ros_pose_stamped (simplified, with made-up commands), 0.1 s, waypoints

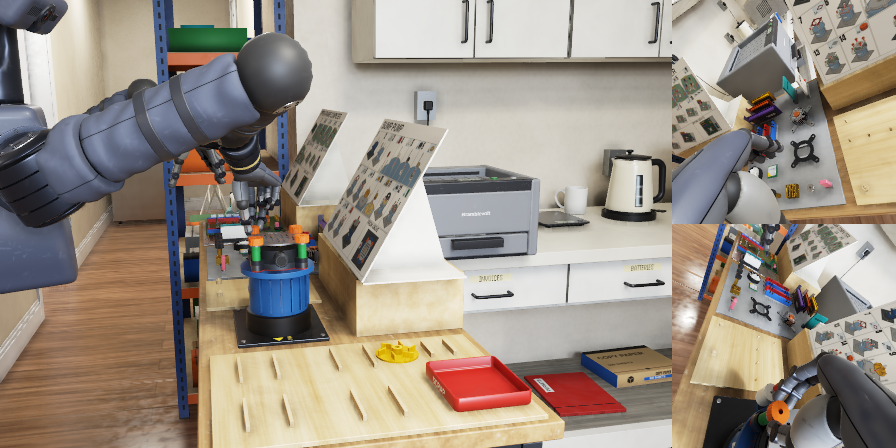R 451 -29 195, 2 2 -100, 72 70 3, 19, tips 15 30 124, 24 64 125, 6 63 125, -10 41 57, -22 41 52. L 471 305 240, 0 0 -100, -100 0 0, 96, tips 15 12 123, 21 -106 124, 4 -106 125, -13 -107 122, -28 -104 102. Base. Camera -62 -1149 446, 52 83 -20, 85 -53 -1
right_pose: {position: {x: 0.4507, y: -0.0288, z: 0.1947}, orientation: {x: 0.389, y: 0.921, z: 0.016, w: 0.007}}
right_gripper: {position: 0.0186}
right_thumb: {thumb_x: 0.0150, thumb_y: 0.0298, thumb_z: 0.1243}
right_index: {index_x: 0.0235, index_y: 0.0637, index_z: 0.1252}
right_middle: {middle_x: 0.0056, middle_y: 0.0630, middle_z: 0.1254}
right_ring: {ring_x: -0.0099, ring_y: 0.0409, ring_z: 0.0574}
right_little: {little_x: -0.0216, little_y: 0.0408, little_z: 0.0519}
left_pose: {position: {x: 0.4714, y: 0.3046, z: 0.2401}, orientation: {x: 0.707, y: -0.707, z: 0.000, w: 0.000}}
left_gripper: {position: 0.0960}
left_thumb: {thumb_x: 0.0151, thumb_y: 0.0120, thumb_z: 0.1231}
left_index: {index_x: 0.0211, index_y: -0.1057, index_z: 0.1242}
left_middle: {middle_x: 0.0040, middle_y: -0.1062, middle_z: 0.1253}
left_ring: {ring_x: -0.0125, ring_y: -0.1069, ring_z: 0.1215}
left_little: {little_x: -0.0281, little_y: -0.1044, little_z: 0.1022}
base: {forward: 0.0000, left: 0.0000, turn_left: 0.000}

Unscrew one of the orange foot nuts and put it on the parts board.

right_pose: {position: {x: 0.4507, y: -0.0272, z: 0.1957}, orientation: {x: 0.252, y: 0.967, z: 0.020, w: 0.007}}
right_gripper: {position: 0.0044}
right_thumb: {thumb_x: 0.0155, thumb_y: 0.0414, thumb_z: 0.1211}
right_index: {index_x: 0.0229, index_y: 0.0598, index_z: 0.1241}
right_middle: {middle_x: 0.0065, middle_y: 0.0571, middle_z: 0.1234}
right_ring: {ring_x: -0.0100, ring_y: 0.0411, ring_z: 0.0573}
right_little: {little_x: -0.0216, little_y: 0.0417, little_z: 0.0511}
left_pose: {position: {x: 0.4717, y: 0.3042, z: 0.2393}, orientation: {x: 0.707, y: -0.707, z: 0.000, w: 0.000}}
base: {forward: -0.0001, left: 0.0000, turn_left: -0.001}
